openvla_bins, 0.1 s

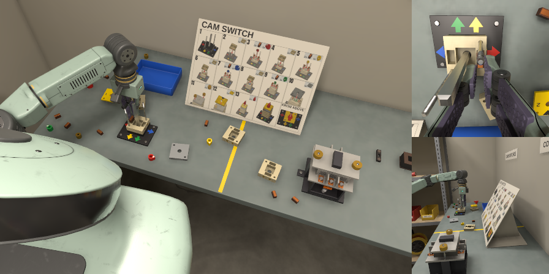R -241 -83 1071, -4 63 77, -95 -27 17, 10. Base. Camera 885, 2 -59 -80

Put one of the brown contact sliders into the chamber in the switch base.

128 129 129 128 128 128 18 128 128 128
